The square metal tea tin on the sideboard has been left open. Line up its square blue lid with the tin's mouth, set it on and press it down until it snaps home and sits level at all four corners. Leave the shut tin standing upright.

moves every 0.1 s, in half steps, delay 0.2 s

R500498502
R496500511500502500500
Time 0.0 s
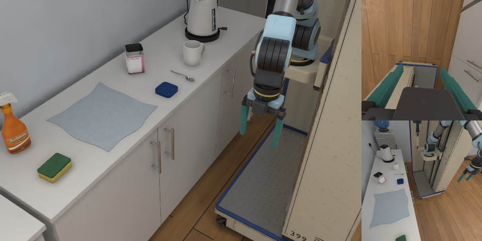C539 R554674444499600500416499555080e582576522

R491502524500504500500
R483504545500510500500
R476508569500516500500
R467510587500522500500
R462510598500528500500
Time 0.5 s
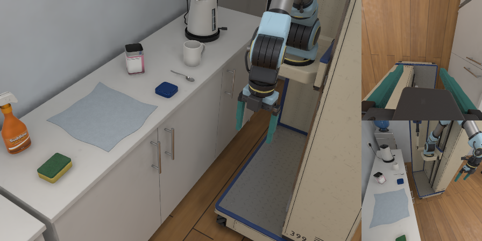C539 R550676454499600500421499561080e583572528

R462510602500532500500
R464512600500534500500
R464512598500536500500
R465510593500536500500
R468510589502536500500
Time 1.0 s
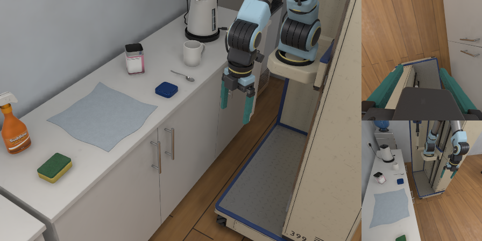C539 R540679481499600500443500582080e585566541

R467510587502536500500
R469510584500536500500
R468510582500536500500
R468510582502536500500
R469510584502536500500
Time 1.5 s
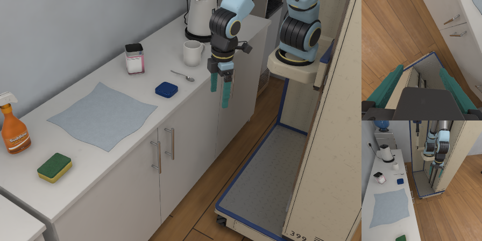C539 R531683505500600500474500597080e586564550

R468510582500536500500
R468512582500536502500
R467516585500536502500
R467520587500536500500
R463524588500536500500
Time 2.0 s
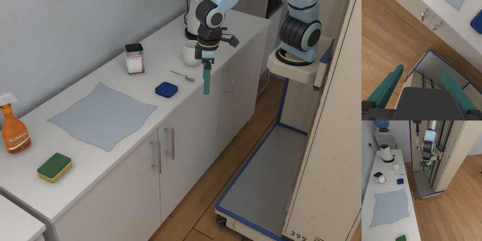C539 R522686528500600500509500600080e584563555

R462532590502536500500
R460542590502534500500
R459548588500532500500
R459556586500530502500
R460564580500526502500
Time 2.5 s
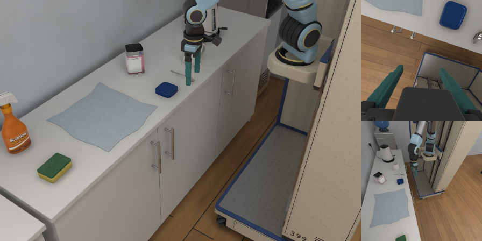C539 R511697552501600500542500591080e571567557

R462566570500518500500
R465566558500510500500
R474554542
R483538528
R491522516
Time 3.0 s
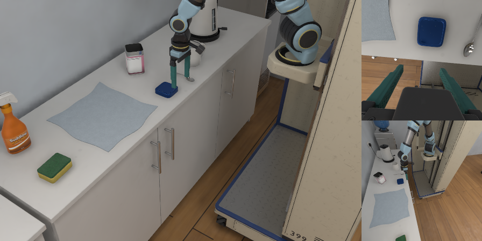C539 R502714570501600499555500584080e552577561

hold
R500498500500500502500
hold
hold
hold
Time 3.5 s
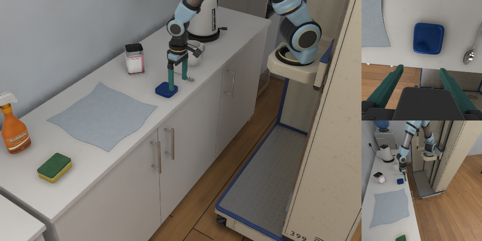C539 R500717572500600500555500584080e549579562

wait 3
R499510504
R498524511
R497538517
R496550519502502500500
R493550516
R492540510500500500500
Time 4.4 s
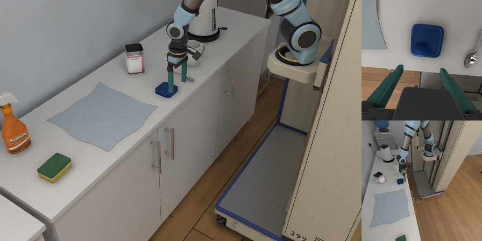C539 R500724575500600500555500584080e543584564

R491526508
R488516509
R486508509
R488502509
R493500506
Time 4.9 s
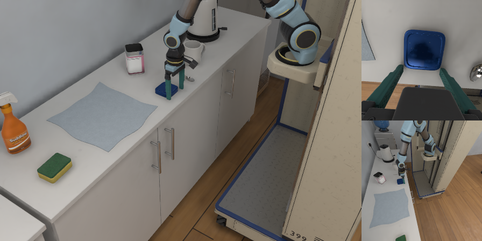C539 R497733577500600500555500583080e537590566

hold
R500498502
R500498502500500500460
R500498500500500500460
R500498500500500500490
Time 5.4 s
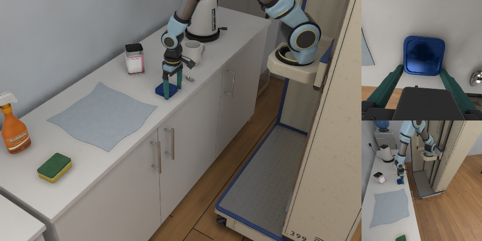C539 R495733579500600500555500583079e536590567

R500498500500500500490
R502498500500500500490
hold
hold
hold
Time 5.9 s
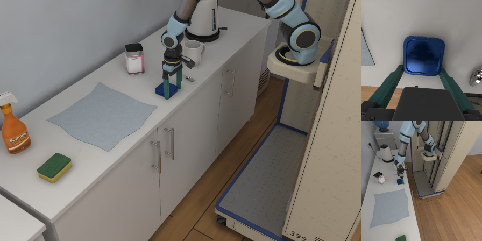C539 R495733579500600500555500584077e536590567

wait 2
R497486505500500500508
R493470508
R492450512500498500500
R490432519500492500500
R483416524500482500500
R478412529500474500500
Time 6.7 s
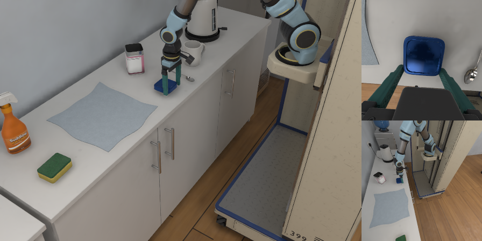C539 R494725581500600500554500584077e542585567

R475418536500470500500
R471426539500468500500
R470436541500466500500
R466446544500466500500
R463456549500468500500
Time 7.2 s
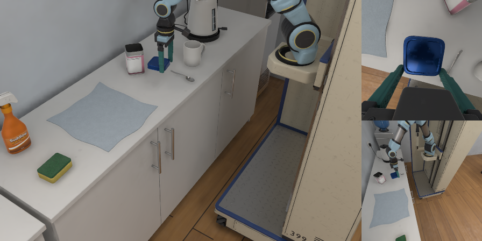C539 R487703590500600500529500596077e550578574

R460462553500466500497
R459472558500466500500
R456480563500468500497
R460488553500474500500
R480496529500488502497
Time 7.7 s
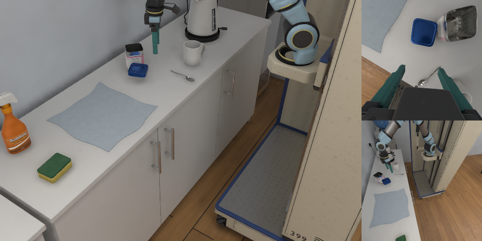C539 R476692605501600500497500600069e547581583

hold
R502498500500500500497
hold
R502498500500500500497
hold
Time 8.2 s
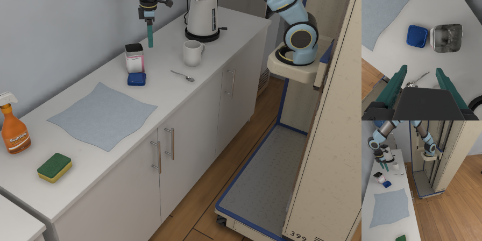C539 R472691610500600500489500599063e545583585

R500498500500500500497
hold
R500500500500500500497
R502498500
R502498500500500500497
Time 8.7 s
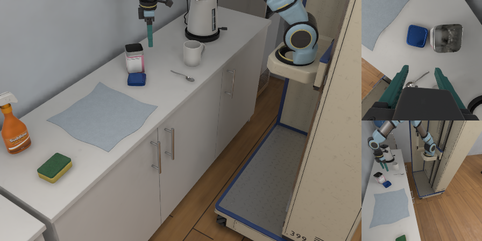C539 R472691610500600500489500599054e545583585

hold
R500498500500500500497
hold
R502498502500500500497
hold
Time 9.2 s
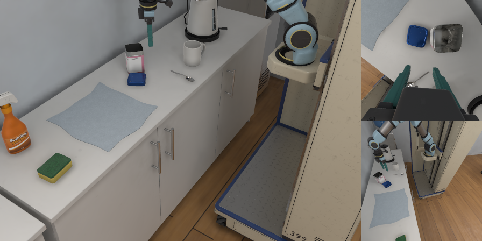C539 R472691610500600500489500599048e545583585

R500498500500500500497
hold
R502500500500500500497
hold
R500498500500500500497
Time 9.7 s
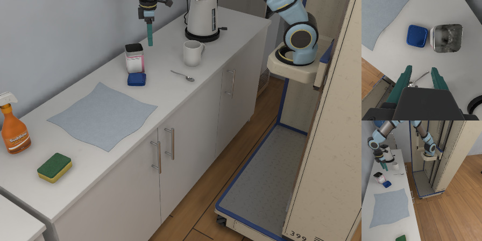C539 R472691610501600500489500599039e545583585

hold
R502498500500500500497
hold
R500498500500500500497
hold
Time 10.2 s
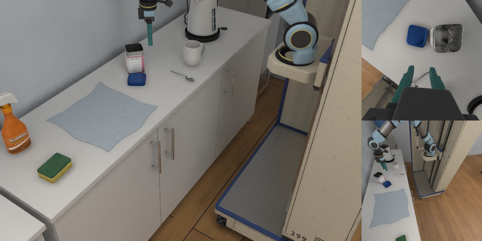C539 R472691610501600500489500599033e545583585

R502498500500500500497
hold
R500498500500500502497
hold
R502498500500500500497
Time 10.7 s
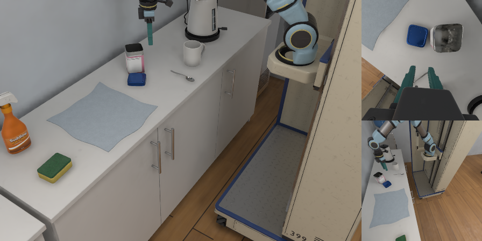C539 R472691610501600500489500599024e545583585

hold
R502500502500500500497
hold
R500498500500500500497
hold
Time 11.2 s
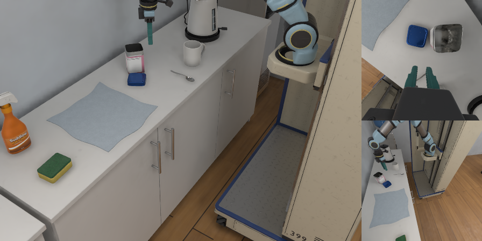C539 R472691610500600500489500599018e545583585

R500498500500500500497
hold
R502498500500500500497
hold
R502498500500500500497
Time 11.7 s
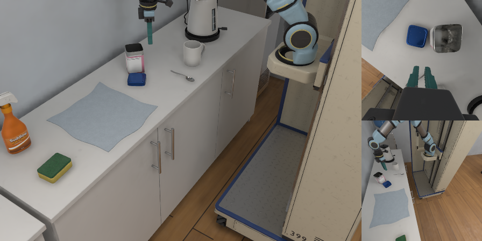C539 R472691610500600500489500599008e545583585

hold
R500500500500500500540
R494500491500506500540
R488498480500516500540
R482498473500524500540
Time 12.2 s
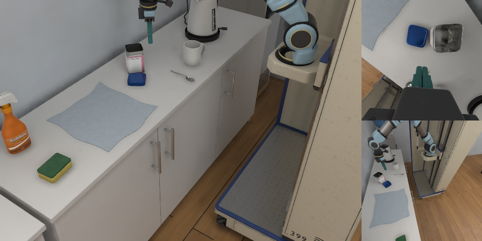C539 R472692610500600500489500599005e545583585

R479498470500530500540
R479498470500534500540
R480498472500534500540
R482498475500534500534
R482498475500534502500
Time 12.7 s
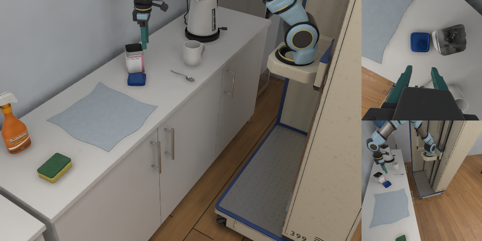C539 R466691602501600500516500599050e541585579

R485500479500532502500
R485500477500532500500
R485502479500534500500
R485504479500534500500
R486506483500534500500
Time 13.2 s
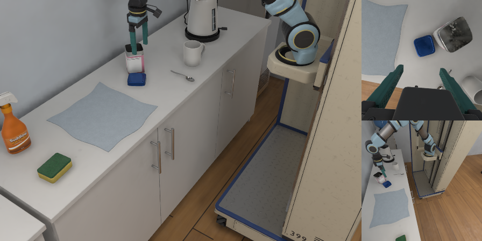C539 R461692596500600501546499589080e538588573

R488510482500534500500
R490512482498532500500
R491514486500532500500
R491518488500534500500
R492522490500534500500
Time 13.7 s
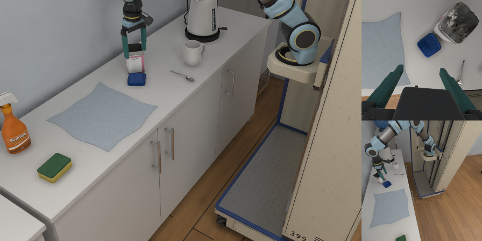C539 R458694591500600500572500569080e535592569

R494522493500534502500
R497524495500534502500
R499526496500532500500
R500528498500532500500
R500528500500534500500
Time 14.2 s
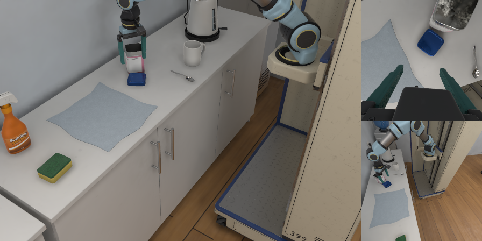C539 R456701588500600500591500542080e531596565

R502528500500534500500
R502532500500534500500
R502536502500532500500
R502534500500528500500
R500532500500522502500
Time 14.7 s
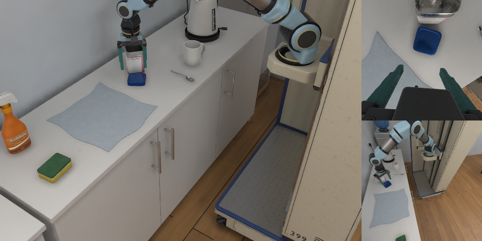C539 R456710588500600500599500511080e528601562

R500518500500514502500
R502506502
hold
hold
R500510502
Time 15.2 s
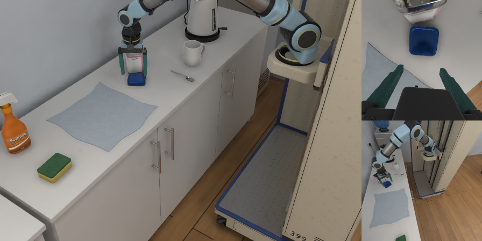C539 R456716588500600500600500496080e526604561

R501526504
R501544506
R501552506500498500500
R502552508
R502540510
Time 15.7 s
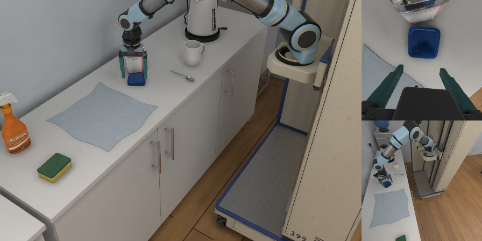C539 R456724589500600500600500497080e523609562

R503526514
R501514516
R502508518
R502502518
R501500512
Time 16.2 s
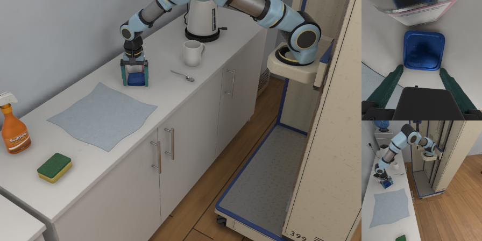C539 R456732592500600500600500497080e520613565

hold
hold
R502496500500500500460
R502496500500500500460
R500498500500500500490
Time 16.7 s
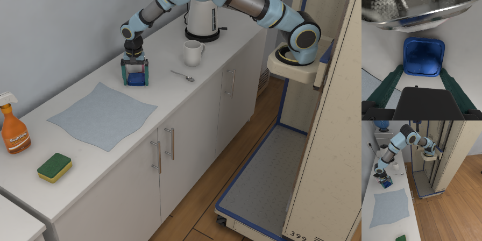C539 R456733595500600500600500497079e520613566

R500498500500500500490
R502498500500500500490
hold
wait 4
R501484496500500500508
R502466489
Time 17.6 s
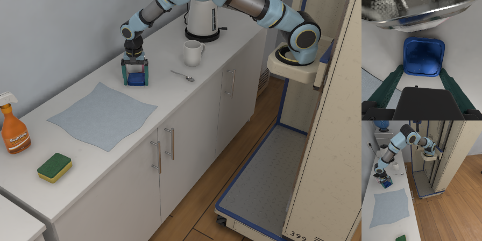C539 R456733594500600500600500497078e520613566

R501442484500498500500
R502424481500494500500
R503404485500488500500
R502394491500482500500
R501390504500480500500
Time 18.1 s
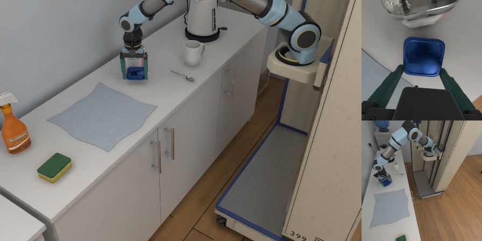C539 R456719591500600500600500501078e527603563

R498396519500480498500
R497422552500480498500
R495452581500480500500
R495480591500484500500
R495500583500488500500
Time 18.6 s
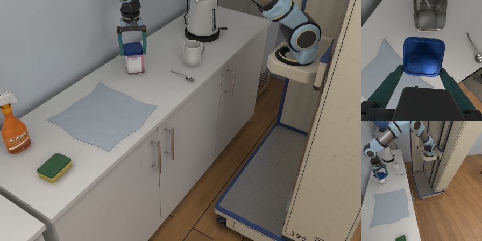C539 R456693598500600500598500520078e533594570

R497508562
R499506541
R498502521
hold
hold
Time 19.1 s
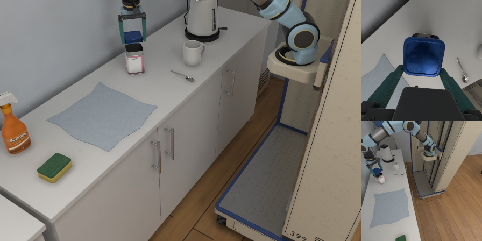C539 R455693615500600500596500527078e530598579

R502498500
R502500500500500500504
R502510502
R503524503
R503536505
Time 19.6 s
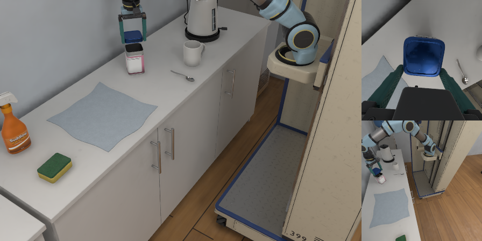C539 R455694616500600500596500527078e530598579

R503540505
R503534503
R502524500
R502518500
R502518500
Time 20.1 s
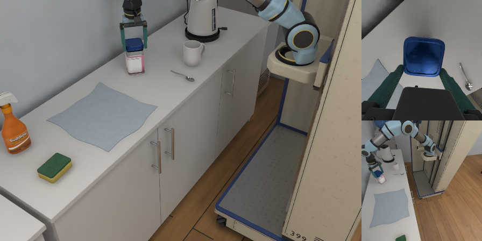C539 R455704617500600500596500527078e527602580

R502518500
R502514500
R500508500
hold
hold
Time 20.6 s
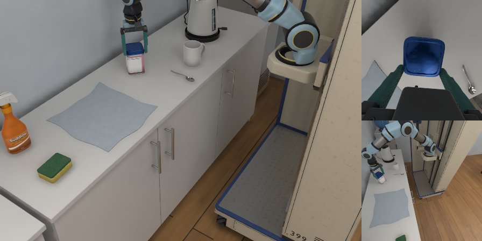C539 R455708617500600500596500527078e526604580

R502502500500498500510
hold
R502500498500500500500
R503488493
R504476491
R502466498
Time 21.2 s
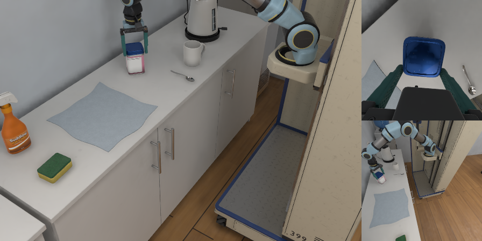C539 R455708617500600500596500527080e526603580

R498462509
R495472524
R493486534500500500465
R491498535
R494506530
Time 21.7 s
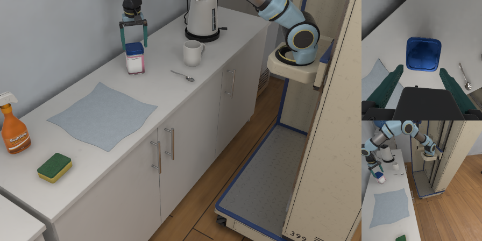C539 R455701619500600500596500527080e527602582

R496512517
R498514509
R500516502
R502516500
R502520500
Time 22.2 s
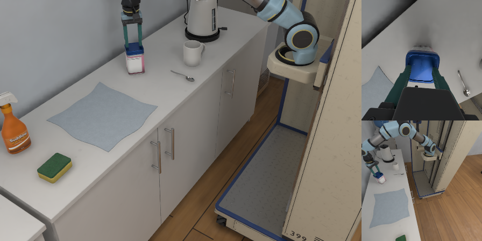C539 R453704625500600500596500527045e525605585

R502528500
R502528500
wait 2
R502514500
R502498500
R502470500
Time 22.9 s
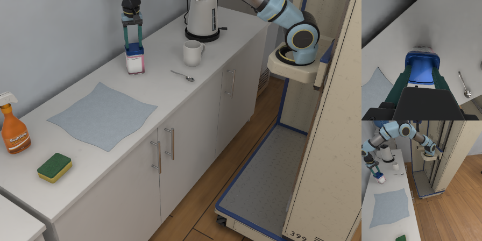C539 R453704625500600500596500527045e525606585

R503440497500500500535
R503422487
R507424474
R512436461
R514450452
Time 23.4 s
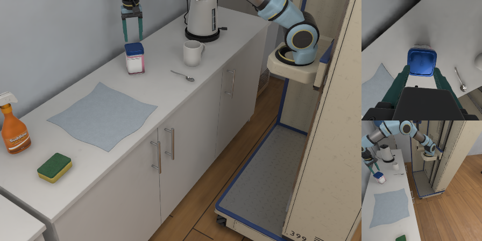C539 R454692623500600500596500527060e530599582

R514466458
R510478471
R505490487
R501496496
hold
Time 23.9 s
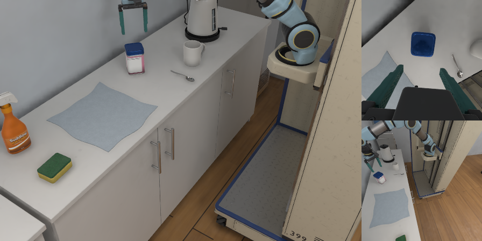C539 R457681613500600501596500527080e535592577

hold
hold
hold
hold
R502498500
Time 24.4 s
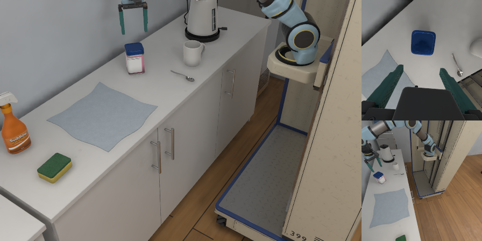C539 R456681613500600500596500527080e534592577

hold
hold
hold
